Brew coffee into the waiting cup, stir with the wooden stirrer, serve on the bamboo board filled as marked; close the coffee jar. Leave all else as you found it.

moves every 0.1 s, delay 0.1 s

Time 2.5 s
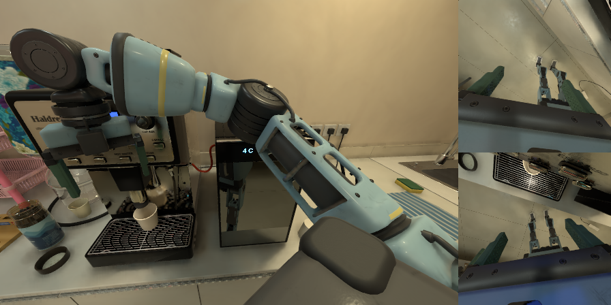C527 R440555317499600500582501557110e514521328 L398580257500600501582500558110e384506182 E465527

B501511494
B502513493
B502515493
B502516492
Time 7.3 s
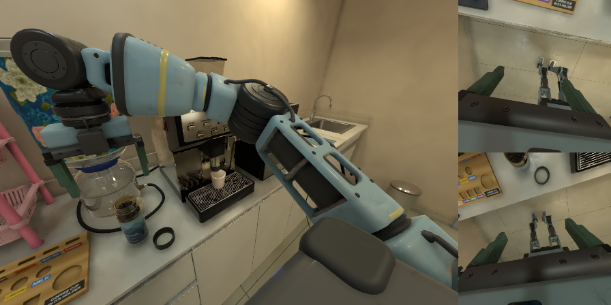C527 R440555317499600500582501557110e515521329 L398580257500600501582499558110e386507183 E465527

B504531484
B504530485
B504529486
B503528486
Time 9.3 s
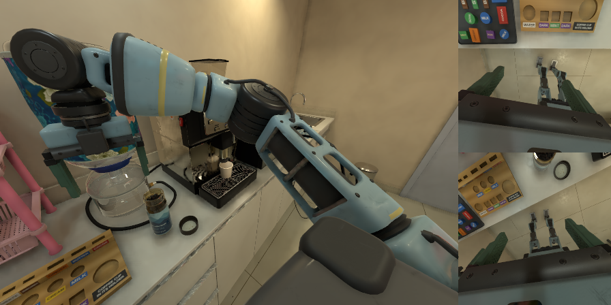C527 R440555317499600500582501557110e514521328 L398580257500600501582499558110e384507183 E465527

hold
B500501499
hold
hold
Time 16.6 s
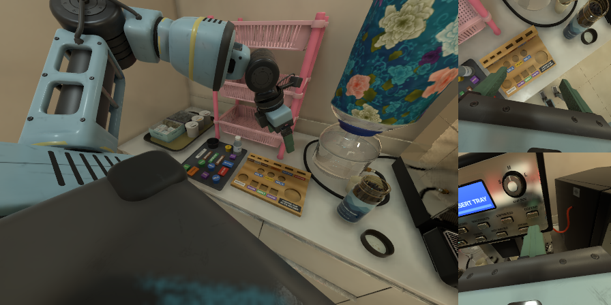C540 R710542229552510585585500448000e617551144 L547571344543590508519500402100e448506342 E545540

hold
hold
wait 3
E498500
E485497
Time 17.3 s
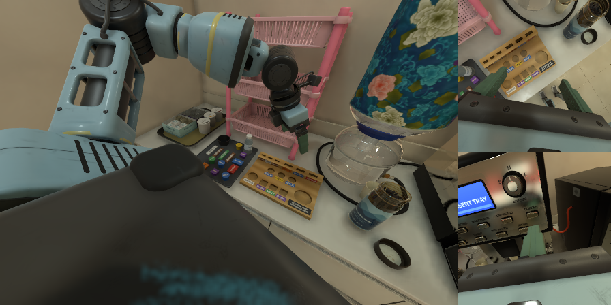C540 R710542224554510583584500445000e615551141 L550571343543590507516500401100e451506343 E546540

E459492
E426486
E395480
E371476
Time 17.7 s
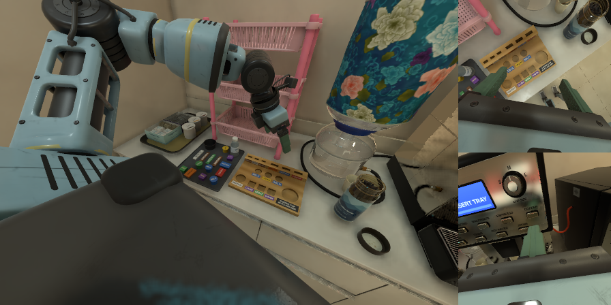C538 R704543279531510595595500469000e634552174 L519572352540590518542500409100e423507326 E531538

E355473
E351472
E357473
E375477
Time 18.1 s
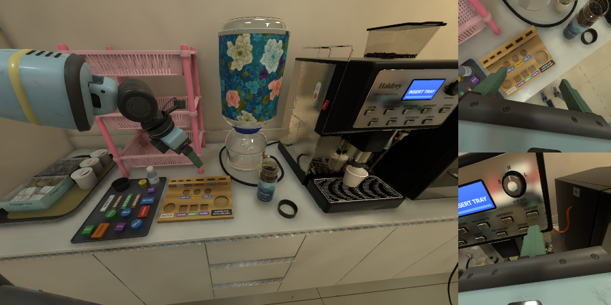C532 R646545379476510596597500524000e643555253 L451575343524590537584500445100e383510270 E499532

E402482
E436488
hold
hold
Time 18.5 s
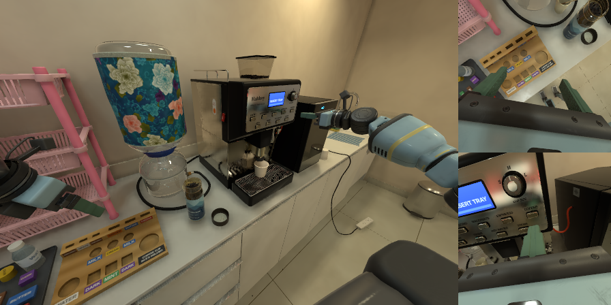C527 R574547425439510579579500561000e621556308 L409576313507590543599500483100e376511219 E475527

hold
hold
hold
hold
R500503499
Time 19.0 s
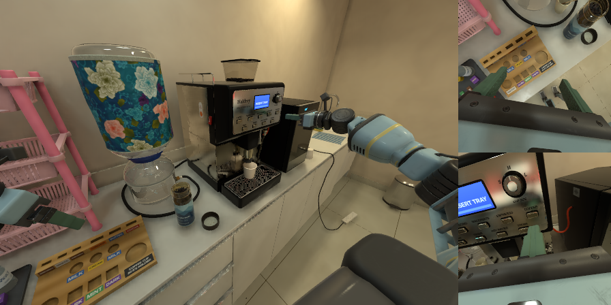C527 R568547427437510577577500563000e619556311 L407576311506590543599500486100e376511216 E474527

R497517494497500497500
R495533489494500495500
R492546484492500493500
R491555480490500491500
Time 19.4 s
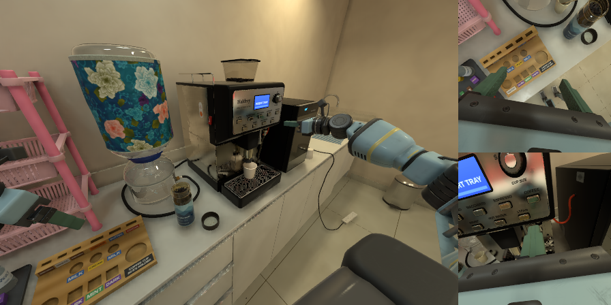C527 R565563421438523575577500563000e622557308 L407576311506590543599500486100e376511216 E474527

R490559479489500491500
R491560479489500491500
R491560480489500491500
R491559480489500491500
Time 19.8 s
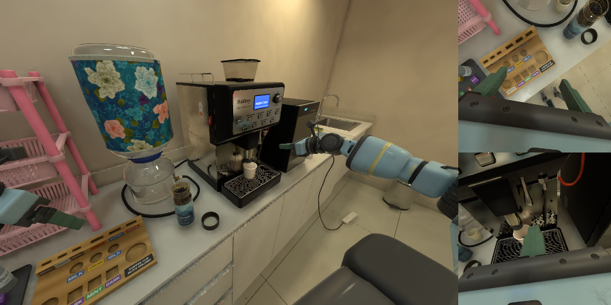C527 R561589412443544570578500563000e624559305 L407576311506590543599500486100e376511216 E474527

R491559480490499492500
R491559480490499492500
R491559480490500492500e495503506
R492558480491500492500
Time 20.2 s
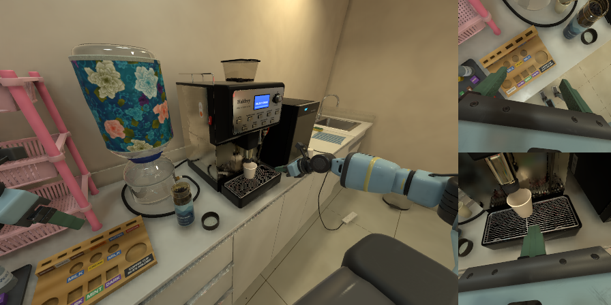C527 R557616404449560562577500564000e623561306 L407576311506590543599500486100e376512216 E474527

R493556481491500492500
R493557481490500492500
R494544486493500494500
R496530490495500495500
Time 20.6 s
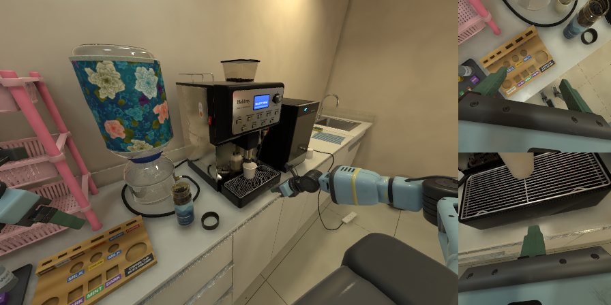C527 R554636397455571554577500564000e619565310 L407577311506590543599500486100e376511216 E474527

R498515494
R500504498
hold
hold
R492500510
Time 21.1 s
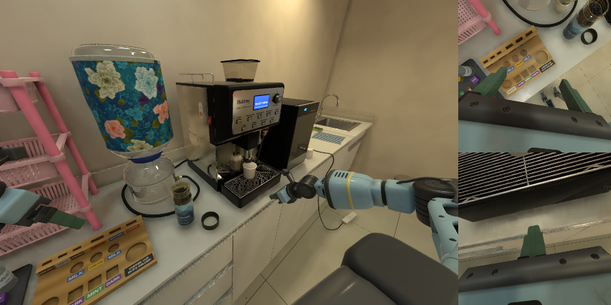C527 R554640396457573553577500564000e618566311 L407577311506590543599500486100e376511216 E474527

R484500519
R484500518e484501516
R489499513
R493499510
